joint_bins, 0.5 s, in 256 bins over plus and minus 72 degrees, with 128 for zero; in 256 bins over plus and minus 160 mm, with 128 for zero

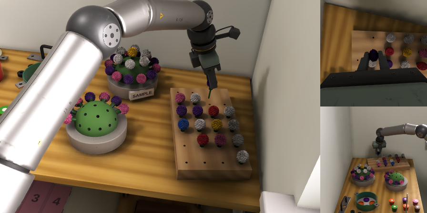R joints 18 57 -17 54 3 58 45, 685 -358 134, 11 -28 -95, -95 -31 -1, 24. Torso joints 537. Camera -218 -307 736, 78 9 -62, 14 -99 4

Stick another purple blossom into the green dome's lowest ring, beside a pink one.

141 113 142 146 147 142 120 48 128
